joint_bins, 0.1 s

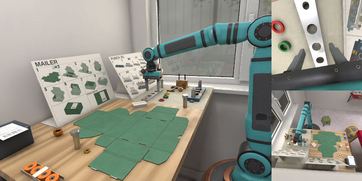R joints 9 -2 105 0 77 84, 626 -85 40, 0 1 -100, 100 -5 0, 66. Camera 228 881 331, 46 -85 -27, -89 -46 -7

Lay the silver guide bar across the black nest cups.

128 128 130 128 126 128 154
